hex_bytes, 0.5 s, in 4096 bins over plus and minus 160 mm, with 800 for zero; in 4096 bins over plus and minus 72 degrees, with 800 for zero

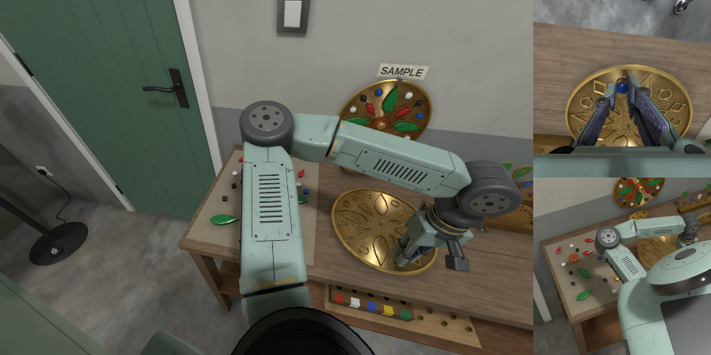R 343 482 219, 0 100 0, -99 0 12, 17. Base. Camera 1307, 0 70 72, 100 0 0

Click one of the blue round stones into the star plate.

7FF801859800800800EE6800800800
